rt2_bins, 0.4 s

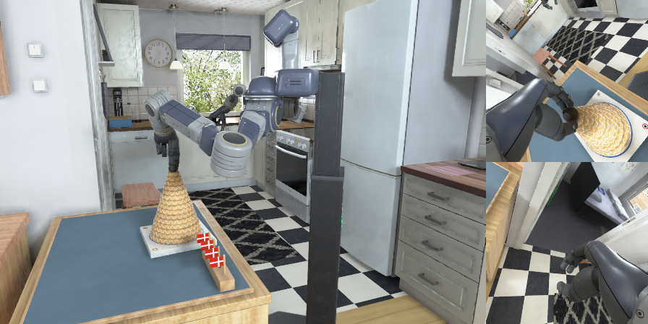R 457 -385 291, 1 0 -100, 98 20 1, 23, tips 15 28 124, 24 66 125, 6 65 125, -10 40 66, -22 39 60. L 371 271 272, 0 0 -100, -35 94 0, 25, tips 16 -26 124, 24 -66 125, 7 -65 125, -10 -43 55, -22 -42 51. Base. Camera -175 1310 547, 27 -94 -22, -96 -28 -1

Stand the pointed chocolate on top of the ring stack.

0 128 128 128 128 128 128 195 128 128 128 128 128 128 128 128 128 128 128 128 128 128 128 128 128 126 128 128 128 180 128 140 130 128 123 129 129 120 130 128 128 128 128 128 128 128 128 128
